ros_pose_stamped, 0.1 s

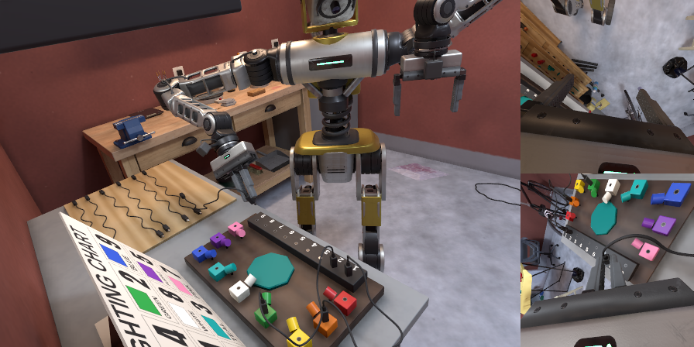R 429 -193 127, 55 44 -71, 8 -88 -48, 11. L 262 218 260, 0 0 -100, 0 100 0, 110. Base. Camera 1038 44 524, -84 -27 -47, -23 96 -15
right_pose: {position: {x: 0.4288, y: -0.1931, z: 0.1274}, orientation: {x: -0.925, y: 0.031, z: -0.287, w: 0.248}}
right_gripper: {position: 0.0108}
left_pose: {position: {x: 0.2619, y: 0.2185, z: 0.2601}, orientation: {x: 0.000, y: 1.000, z: 0.000, w: 0.000}}
left_gripper: {position: 0.1100}
base: {forward: 0.0000, left: 0.0000, turn_left: 0.000}

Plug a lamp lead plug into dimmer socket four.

right_pose: {position: {x: 0.4505, y: -0.1544, z: 0.1272}, orientation: {x: -0.915, y: -0.128, z: -0.338, w: 0.181}}
right_gripper: {position: 0.0000}
left_pose: {position: {x: 0.2618, y: 0.2186, z: 0.2600}, orientation: {x: 0.000, y: 1.000, z: 0.000, w: 0.000}}
